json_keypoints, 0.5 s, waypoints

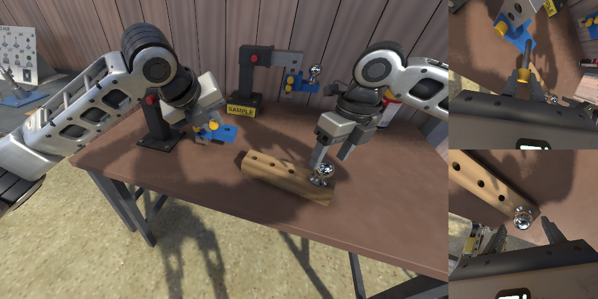R 406 -287 125, 0 0 -100, 24 -97 0, 72. L 488 -21 189, 44 -40 -81, 2 -89 45, 23. Base. Camera 124 -9 419, 76 -8 -65, -11 -99 0
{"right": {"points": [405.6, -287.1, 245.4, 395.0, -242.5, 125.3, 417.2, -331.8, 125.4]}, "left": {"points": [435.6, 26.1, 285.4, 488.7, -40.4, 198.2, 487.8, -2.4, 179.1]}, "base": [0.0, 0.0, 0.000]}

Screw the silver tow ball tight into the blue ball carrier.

{"right": {"points": [405.7, -287.1, 214.2, 395.1, -242.5, 94.1, 417.5, -331.8, 94.3]}, "left": {"points": [435.2, 26.3, 285.7, 488.2, -30.4, 193.6, 487.8, -12.1, 184.4]}, "base": [0.2, 0.1, 0.000]}
